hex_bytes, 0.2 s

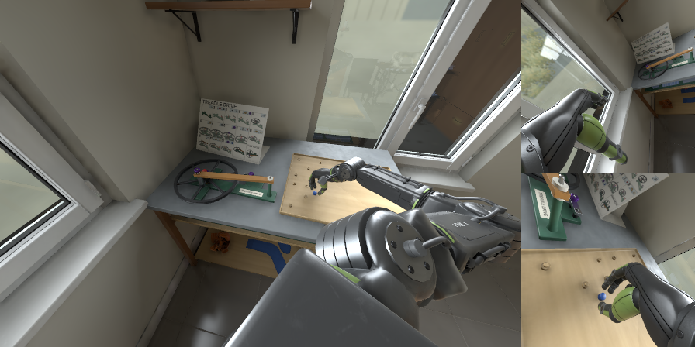R 247 568 523, 2 100 0, -43 0 90, 24, tips 15 27 124, 24 66 125, 6 66 125, -10 40 66, -21 39 59. L -320 117 -160, -10 97 24, 35 26 -90, 96, tips 15 12 123, 21 -106 124, 4 -106 125, -13 -107 122, -28 -104 102. Base. Head -48 42. Camera 617, 0 67 74, 100 0 0

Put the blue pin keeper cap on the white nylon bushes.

7C084E8A47FF8007F3C00800800800800800800800800800800800800800800800800800800800800800000800800800800800800800800800800800800800800800800800800800800
